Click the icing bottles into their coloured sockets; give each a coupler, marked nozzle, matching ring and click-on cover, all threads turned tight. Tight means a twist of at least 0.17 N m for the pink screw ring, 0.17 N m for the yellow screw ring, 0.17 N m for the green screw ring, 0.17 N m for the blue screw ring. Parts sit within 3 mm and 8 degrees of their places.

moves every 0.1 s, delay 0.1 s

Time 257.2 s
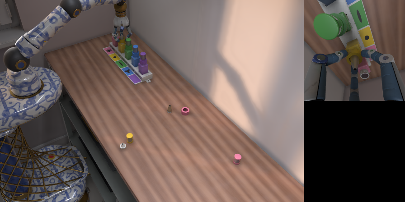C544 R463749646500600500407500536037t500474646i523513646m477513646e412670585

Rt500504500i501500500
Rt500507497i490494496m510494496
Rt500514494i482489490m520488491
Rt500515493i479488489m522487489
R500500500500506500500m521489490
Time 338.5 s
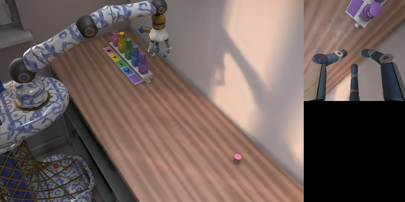C544 R515724571503600501577497563040t500472647i524514647m476514646e438672543

B500443500
B500440500
B500440500
B500437501
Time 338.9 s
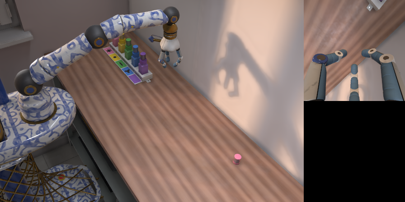C544 R528724550503600501577497563040t500472647i524514647m476514646e450672523

B500437500
B500435500
B501435500
B501434500
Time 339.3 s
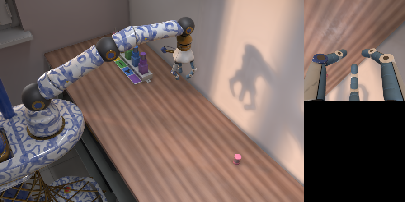C544 R543724525503600501577497563040t500472647i524514647m476514646e467672494

B500436500
B500436500
B500437500
B500437500
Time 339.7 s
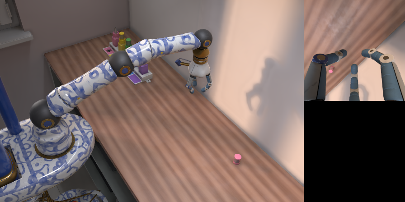C544 R556724504503600501577497563040t500472647i524514647m476514646e478672477

B500440500
B500443500
B501445500
B501448500
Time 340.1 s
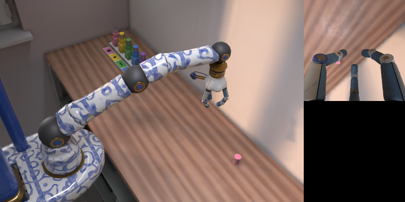C544 R569724483503600501577497563040t500472647i524514647m476514646e491672455

B500450500
B500454500
B500458500
B500462500
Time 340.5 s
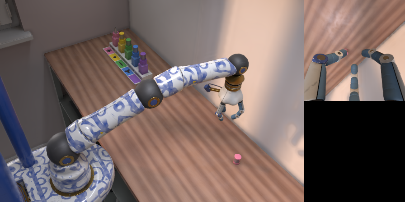C544 R581724463503600501577497563040t500472647i524514647m476514646e504672433

B500466500
B500470500
B500474500
B500479500
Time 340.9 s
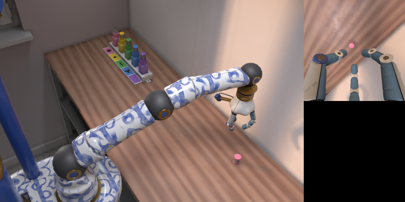C544 R588724452503600501577497563040t500472647i524514647m476514646e510672425

B500484500
B500489500
B500494500
hold
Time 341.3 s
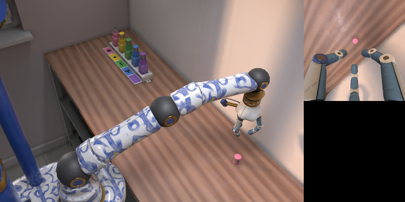C544 R591724446503600501577497563040t500472647i524514647m476514646e514672418

hold
R501512501
R502526501
R503541502
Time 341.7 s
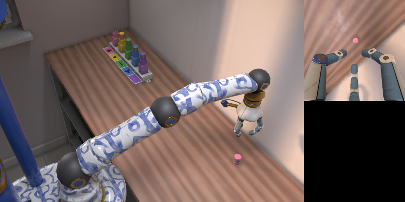C544 R592726446503600501577497563040t500472647i524514647m476514646e514672418

R504550502
R505555502
R505555502
R504545502
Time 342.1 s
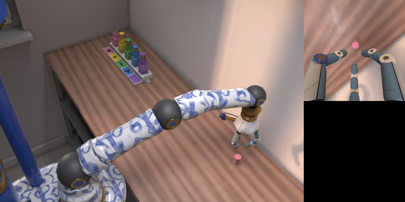C544 R594746447503600501577497564040t500472647i524514647m476514646e516676419

R503531502500499499500
R501516501
hold
R500500500
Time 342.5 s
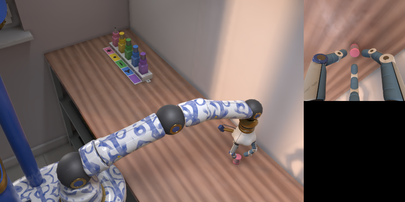C544 R595760447503600501576497564040t500472647i524514647m476514646e518682420

hold
hold
R500499500
R500504500
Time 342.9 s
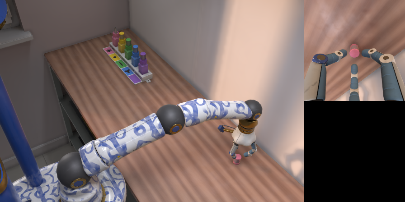C544 R595761447504600501576497564040t500472647i524514647m476514646e518682420

R501513500
R501520501
R501520501
R500517500t500506500i495497500m504498500
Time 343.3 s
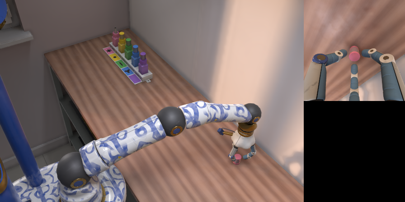C544 R595766448503600501576497564040t500472647i524514647m476514646e518685420

R500512499
R500507500t500506500m504498500
Rt500506500i495497500m504498500
R500500500t500505500i495497500m504498500
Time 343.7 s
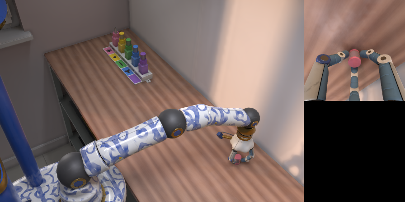C544 R595771448503600501576497564028t500479647i519511647m480512647e519688421

Rt500506500i495497500m504497500
Rt500504498i494497497m505497498
Rt500511494i486492492m514491492
Rt500518490i478487485m523486486
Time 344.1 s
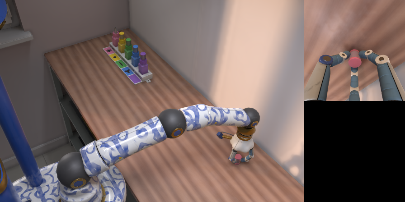C544 R595771448504600501576497564024t500481647i517510647m481511647e519687420

Rt500519490i477486485m524486485
hold
Ri478487486m524487485
hold
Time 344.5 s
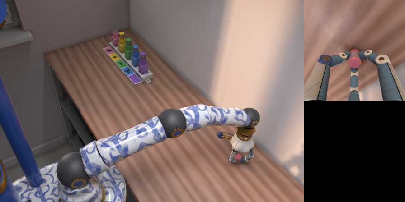C544 R595771448504600501576497564023t500482646i516509646m482510646e519687420

R498494502
R495484505
R489475513
R480469523
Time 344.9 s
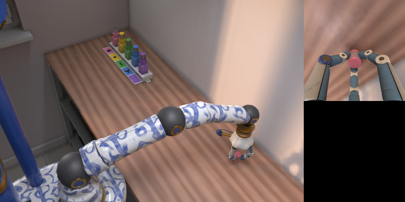C544 R594767449504600501577497564023t500482646i517509646m482510646e518685421

R473466532500499501500
R471466534
R470468535500499500500
R469468536500499500500
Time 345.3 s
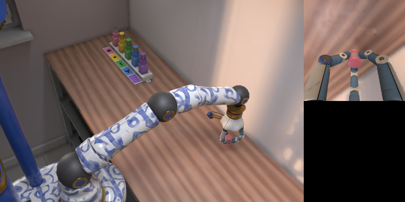C544 R584753462503600501576497565023t500482646i517509646m482510646e511674426

R469468535
R469469535500499501500
R469470535
R469469536500499501500i477488486m524488485
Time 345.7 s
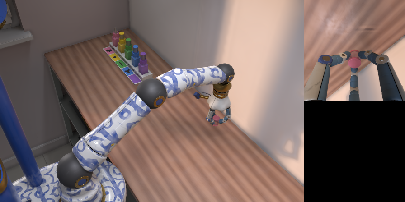C544 R571740478504600501575496566023t500482646i517509646m482510646e503665432

R470470536
R470470536500499500500
R469471535
R469472535500499501500
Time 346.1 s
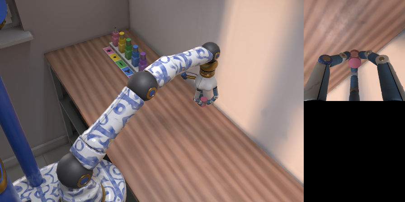C544 R558727493504600501574496567023t500482646i517509646m482510646e496663438

R472478532500499501500
R479488525
R487495515
R494499507
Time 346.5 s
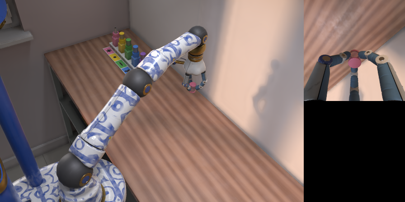C544 R548719506503600501574497567023t500482646i517509646m482510646e492666445

hold
hold
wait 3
R501499499
hold
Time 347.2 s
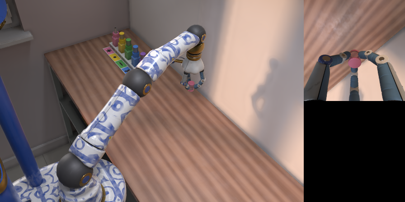C544 R547719507503600501574497567023t500482646i517509646m482510646e491667446

hold
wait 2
B500503500
B500507500
B500511500
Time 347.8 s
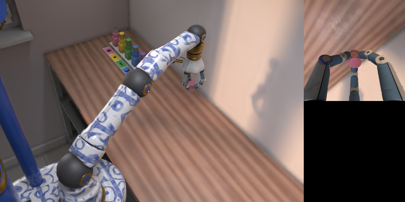C544 R547719507503600502574497567023t500482646i517509646m482510646e491667446

B500514500
B500518500
R500500500 B500522500
B500526500
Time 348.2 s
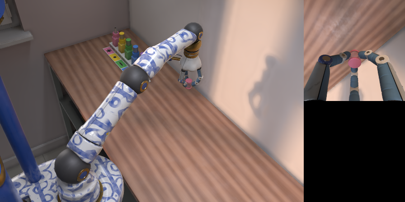C544 R545719512503600502574497567023t500482646i517509646m482510646e488667451

B500528500
B500531500
B499535500
B499539500
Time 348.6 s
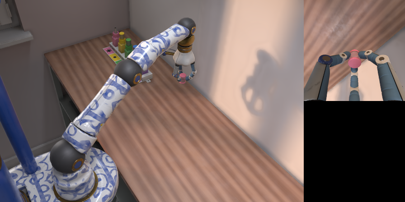C544 R539719521503600502574497567023t500482646i517509646m482510646e482667461

B500540500
B500542500
B500546500
Ri477489486m524489485 B500548500
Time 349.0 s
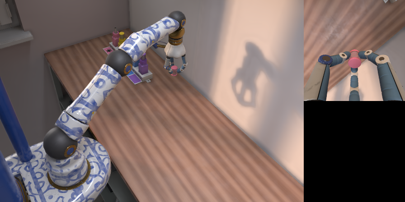C544 R530719536503600502574497567023t500482646i517509646m482510646e474667475

B500550501
B500552500
B499553500
B499555500
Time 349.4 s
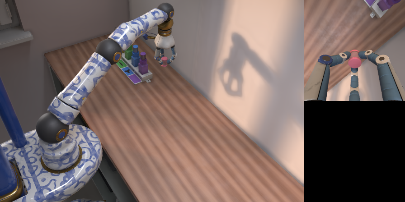C544 R519719554503600501574497567023t500482646i517510646m482511646e463667493

B500555500
B500556500
B500556500
B500557501
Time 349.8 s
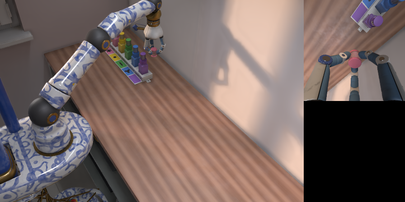C544 R507719574503600501574497567023t500482646i517510646m482511646e451667513

B500557500
B499557500
B499557500
B500557501
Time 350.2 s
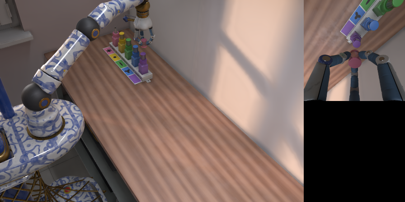C544 R492719597503600502574497567023t500482646i517510646m482511646e435667539

B500555500
B500554500
B500553500
B500552500
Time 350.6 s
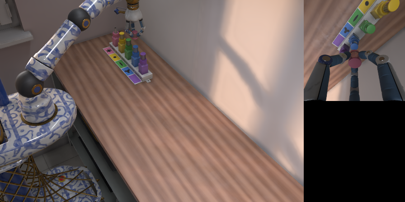C544 R482719614503600501574497567023t500482646i517510646m482511646e426667553

B499550500
B499547500
B500545500
B500543500
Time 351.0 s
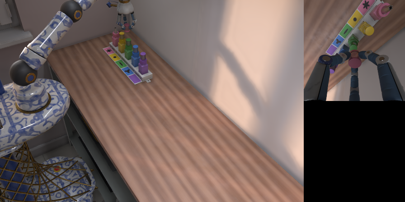C544 R469719634503600502574497567023t500482646i517510646m482511646e412667575

B500540500
B500538500
B500534500
B500531501
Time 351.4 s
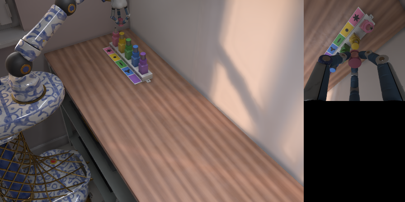C544 R461719647503600501574497567023t500482646i517510646m482511646e406667586

B500528500
B500525500
B499521500
B499518500
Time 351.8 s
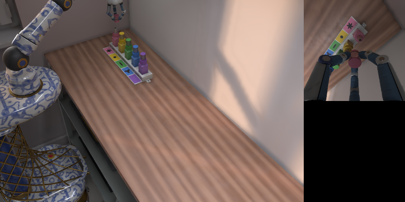C544 R455719657503600501574497567023t500482646i517510646m482511646e399667596

B500515500
B500511500
B500506500
B500502500
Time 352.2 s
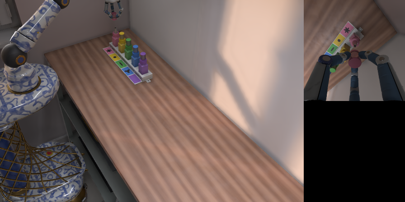C544 R452719663503600501574497567023t500482646i517510646m482511646e396667602

hold
hold
hold
R500504500
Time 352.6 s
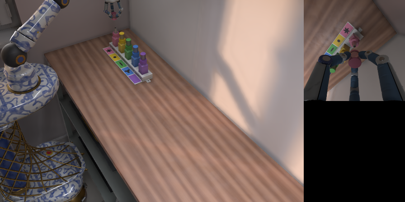C544 R452719663503600501574497567023t500482646i517510646m482511646e396667602

R500510500
R500519501i476490486m524488486
R499525501
R499523501
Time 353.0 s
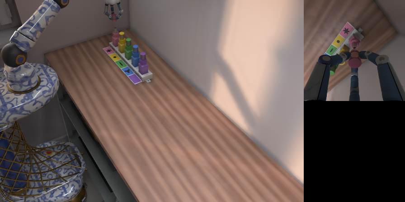C544 R452724663503600501574497568023t500482646i517510646m482511646e395666602

R500517500
R500509500
hold
hold
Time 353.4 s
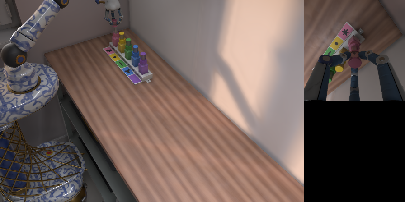C544 R451731664503600501574497568023t500482646i516510646m482511646e395667602

hold
hold
R502501499499500501500
R504504499498500503500
R503510499
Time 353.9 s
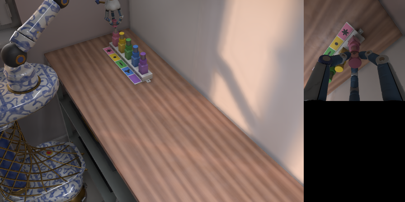C544 R452732663502600501574498568023t500482646i516510646m482511646e397669603

R501516500
R500518500
R500520500
R500520499
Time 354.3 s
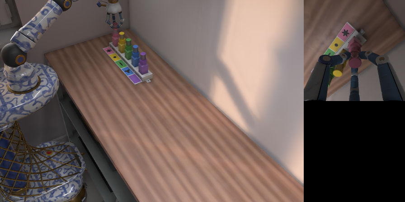C544 R452738663500600500574500568023t500482646i516510646m482511646e398671604

R500519499
R500515500
R500515500
Ri477486486m523486487
